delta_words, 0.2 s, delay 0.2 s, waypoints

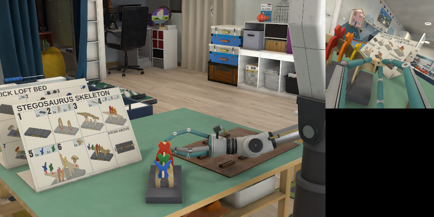R 13 515 1355, -100 0 7, 7 12 99, 25, tips 0 -34 201, 14 5 201, -5 6 200. Base. Camera 1377, 0 27 96, 100 1 0

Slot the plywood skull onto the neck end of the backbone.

R down 5 near 2 tipright 1 close 1t500509497i473497490m490488499 B500500500
